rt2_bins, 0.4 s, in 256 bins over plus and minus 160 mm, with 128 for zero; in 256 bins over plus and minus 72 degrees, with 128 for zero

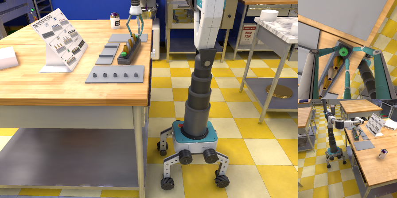R 388 -391 970, 0 1 -100, -97 23 0, 48, tips 0 -34 201, 24 14 199, -24 14 199. Base. Camera 353 1111 1438, -2 -83 -56, -100 4 -2

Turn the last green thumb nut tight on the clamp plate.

0 128 128 128 128 128 128 190 128 132 127 128 128 128 128 128 128 128 128 128
